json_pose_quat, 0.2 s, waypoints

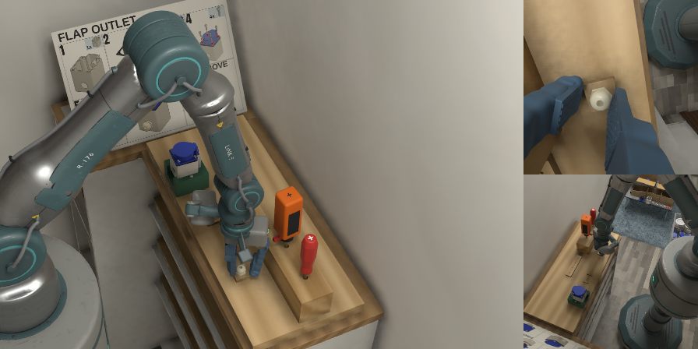R 458 -63 51, 0 0 -100, -78 63 0, 27. Base. Camera -154 -936 1503, 41 54 -74, 82 -57 4
{"arm": {"position": [0.458, -0.063, 0.051], "rotation": [0.001, -0.432, 0.902, 0.001], "gripper": 0.027}, "base": [0.000, 0.000, 0.000]}

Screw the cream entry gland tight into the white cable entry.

{"arm": {"position": [0.457, -0.064, 0.051], "rotation": [-0.003, -0.428, 0.904, 0.001], "gripper": 0.017}, "base": [0.001, 0.000, -0.001]}
